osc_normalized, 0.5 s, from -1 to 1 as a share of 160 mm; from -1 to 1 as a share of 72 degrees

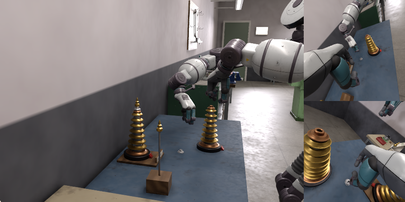R 659 230 159, -3 2 -100, -50 86 4, 8, tips 24 38 133, 26 78 135, 9 54 92. L 506 485 344, 2 -2 -100, -59 80 -3, 14, tips 24 -34 133, 26 -82 135, 9 -54 93. Base. Camera 464 1707 603, 26 -94 -21, -96 -26 1

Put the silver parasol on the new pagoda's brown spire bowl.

[0.169, 0.130, -0.604, 0.000, 0.000, 0.000, 0.87, 0.000, 0.005, 0.003, 0.001, -0.003, 0.005, -0.008, 0.000, 0.003, 0.000, 0.000, 0.000, 0.000, 0.000, 0.000, 0.75, 0.000, 0.000, 0.000, 0.000, 0.000, 0.000, 0.000, 0.000, 0.000, 0.000, 0.000, 0.000]
